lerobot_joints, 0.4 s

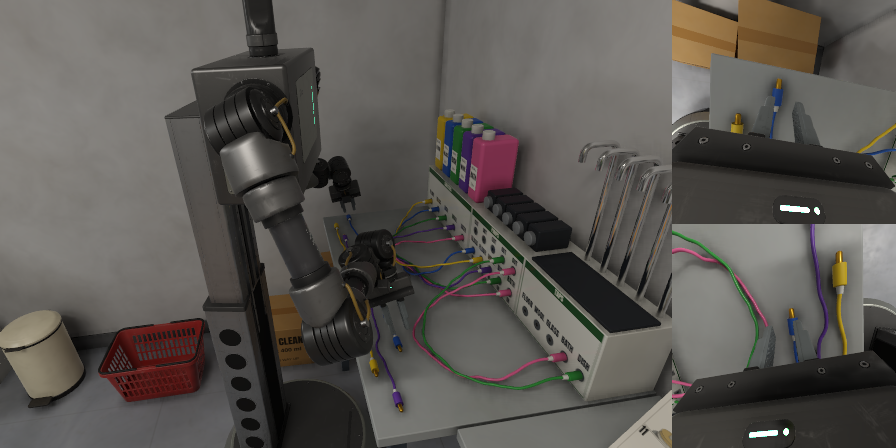R joints 24 24 -86 113 23 -110 134, 337 -148 59, 27 -31 -91, -94 -29 -18, 26. L joints -29 -4 45 123 -21 -78 83, 173 523 58, 11 39 -91, 97 16 18, 26. Torso joints 928. Base. Camera 293 -913 745, -11 88 -46, 99 9 -6
{"right_j1.pos": 24.2, "right_j2.pos": 23.7, "right_j3.pos": -85.5, "right_j4.pos": 113.3, "right_j5.pos": 22.7, "right_j6.pos": -109.8, "right_j7.pos": 133.7, "right_grip.pos": 24, "left_j1.pos": -29.3, "left_j2.pos": -3.8, "left_j3.pos": 45.3, "left_j4.pos": 122.7, "left_j5.pos": -20.5, "left_j6.pos": -77.9, "left_j7.pos": 82.9, "left_grip.pos": 24, "t1.pos": 927.6, "forward.pos": 0.0, "left.pos": 0.0, "turn_left.pos": 0.0}

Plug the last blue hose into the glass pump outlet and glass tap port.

{"right_j1.pos": 23.6, "right_j2.pos": 22.4, "right_j3.pos": -84.7, "right_j4.pos": 111.6, "right_j5.pos": 23.8, "right_j6.pos": -111.2, "right_j7.pos": 135.4, "right_grip.pos": 24, "left_j1.pos": -32.9, "left_j2.pos": 1.4, "left_j3.pos": 38.6, "left_j4.pos": 121.5, "left_j5.pos": -14.0, "left_j6.pos": -78.6, "left_j7.pos": 89.0, "left_grip.pos": 24, "t1.pos": 927.6, "forward.pos": -0.1, "left.pos": 0.0, "turn_left.pos": 0.0}
